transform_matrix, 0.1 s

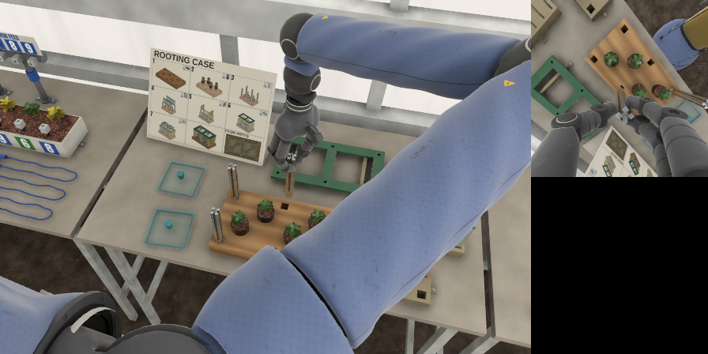R 739 -207 257, -2 2 -100, -72 70 3, 10, tips 0 -16 176, 15 18 178, -15 15 177. Base. Camera 31 -343 1111, 59 17 -79, 27 -96 -1
matrix: -0.696 -0.717 -0.022 0.739 -0.718 0.696 0.019 -0.207 0.001 0.029 -1.000 0.257; gripper: 0.010; thumb: 0.000 -0.016 0.176; index: 0.015 0.018 0.178; middle: -0.015 0.015 0.177
base: 0.000 0.000 0.000

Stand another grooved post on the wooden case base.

matrix: -0.696 -0.718 -0.014 0.744 -0.718 0.696 0.025 -0.193 -0.008 0.027 -1.000 0.229; gripper: 0.000; thumb: 0.000 0.000 0.169; index: 0.015 0.003 0.172; middle: -0.015 0.004 0.173
